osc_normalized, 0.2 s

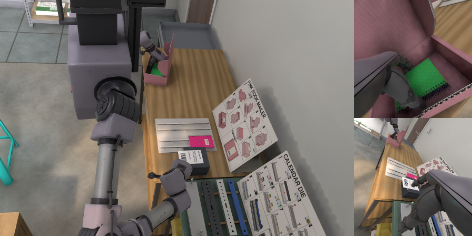R 263 -225 1002, 8 12 -99, 53 84 14, 65, tips 15 -8 124, 25 100 126, 5 43 74, -11 40 66, -27 38 59. L 361 645 836, 1 0 -100, -94 35 -1, 78, tips 15 -1 125, 25 -94 126, 5 -94 126, -12 -42 56, -28 -39 51. Base. Camera -7 -812 2039, 24 63 -73, 97 -21 14

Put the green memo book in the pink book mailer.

[0.000, 0.000, 0.000, 0.000, 0.000, 0.000, -0.34, 0.000, 0.000, 0.000, 0.000, 0.000, 0.000, 0.000, 0.000, 0.000, 0.000, 0.000, 0.000, 0.000, 0.000, 0.000, -0.001, -0.001, -0.009, 0.000, 0.000, 0.000, -0.34, -0.003, 0.071, -0.005, 0.003, -0.042, -0.006, 0.000, -0.036, 0.000, 0.000, 0.000, 0.000, -0.001, -0.006, 0.000, 0.000, 0.000, 0.000]
